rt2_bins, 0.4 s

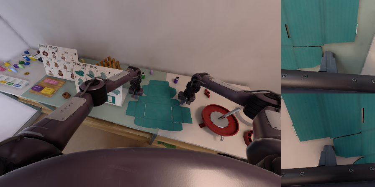R 522 -348 12, 0 0 -100, 25 97 0, 0. L 575 34 12, -1 0 -100, 25 97 0, 0. Base. Head 0 54. Camera 129 -2 700, 58 0 -81, 0 -100 0

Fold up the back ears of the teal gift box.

0 124 136 129 128 128 128 255 124 125 128 128 128 128 255 128 128 128 128 128
